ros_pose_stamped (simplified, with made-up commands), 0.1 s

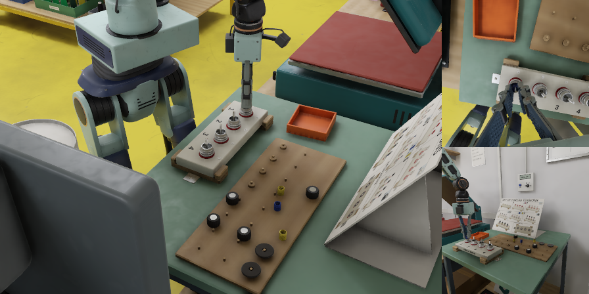R 386 90 82, 0 0 -100, 74 -67 0, 13. Base. Camera 1208 -640 771, -62 49 -61, 63 78 -1
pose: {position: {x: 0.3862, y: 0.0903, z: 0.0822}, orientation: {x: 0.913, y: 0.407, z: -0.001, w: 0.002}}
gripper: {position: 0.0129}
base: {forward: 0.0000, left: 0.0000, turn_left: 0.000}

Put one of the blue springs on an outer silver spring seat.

pose: {position: {x: 0.3863, y: 0.0904, z: 0.0823}, orientation: {x: 0.913, y: 0.407, z: 0.000, w: 0.002}}
gripper: {position: 0.0230}
